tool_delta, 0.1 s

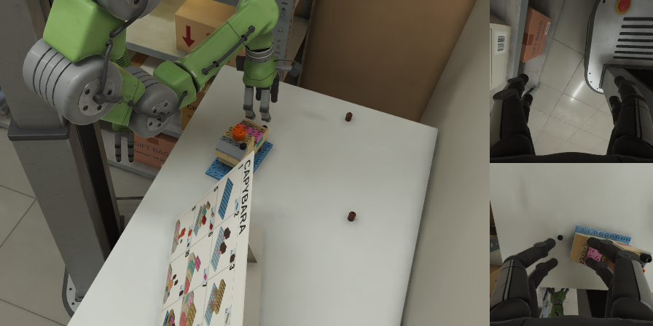R 98 901 869, 13 99 -4, -27 0 -96, 48, tips 18 -32 147, 18 32 147, -18 31 146, -18 -31 147. L -289 1291 1083, -9 99 12, 8 13 -99, 126, tips 18 74 147, 18 -74 147, -18 -74 147, -18 74 147. Base. Camera 1815, 5 79 61, 100 -6 0

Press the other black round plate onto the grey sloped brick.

R503486512504500471500t500500500i500500500m500500500r500500500 L500500500 B500500500
